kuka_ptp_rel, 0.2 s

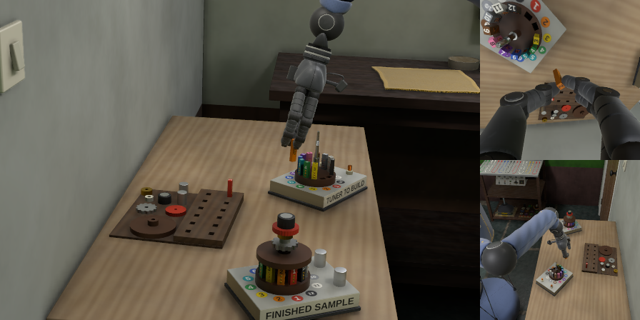R joints 121 40 -116 122 -60 5 81, 711 -119 168, 25 20 -95, -4 98 19, 15, tips 0 -12 177, 15 12 179, -15 38 178. Torso joints 565. Base. Camera 789 1602 718, 2 -94 -33, -100 -3 4

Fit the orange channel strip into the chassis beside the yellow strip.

PTP_REL {A1 0.75, A2 0.10, A3 0.20, A4 6.76, A5 -2.75, A6 -4.52, A7 15.06}
GRIP(0.0)
